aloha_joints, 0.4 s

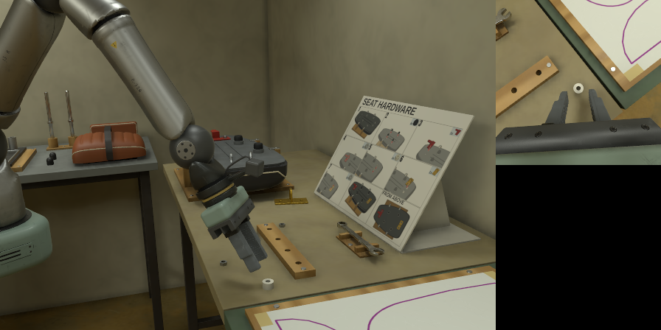R joints 65 34 1 113 -9 4 9, 292 -523 53, 21 -43 -88, -90 -43 0, 33. Torso joints 507. Base. Camera -273 -1050 418, 70 67 -25, 68 -73 -4
[1.140, 0.599, 0.023, 1.965, -0.160, 0.076, 0.154, 0.30, 0.507, 0.000, 0.000, 0.000]

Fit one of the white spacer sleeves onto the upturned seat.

[1.131, 0.624, 0.015, 1.950, -0.159, 0.065, 0.157, 0.30, 0.507, 0.000, 0.000, 0.000]
